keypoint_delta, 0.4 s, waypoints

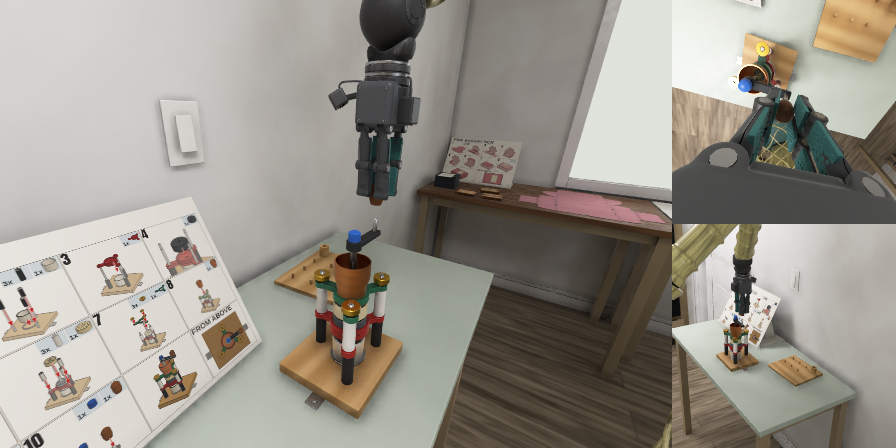R 70 111 480, -1 100 -1, 55 1 84, 20. Base. Camera 423, 1 35 94, 100 -3 0

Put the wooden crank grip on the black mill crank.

R502510503504501503495501491 B500500500
